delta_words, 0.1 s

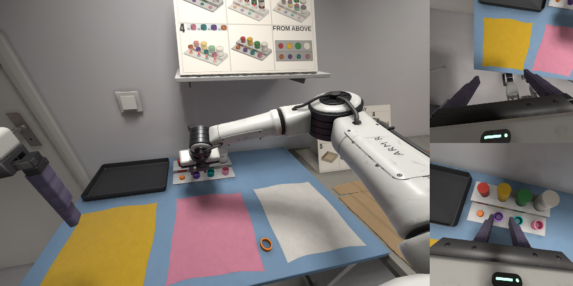R -68 437 482, -12 87 48, 97 0 24, 43. L -309 250 129, 0 100 0, 91 0 42, 128. Base. Head -25 32. Camera 490, 0 53 85, 100 0 0

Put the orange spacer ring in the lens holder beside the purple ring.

R right 22 up 2 near 24 tipnear 1 ccw 8 open 3 L right 0 B500500500 E501501
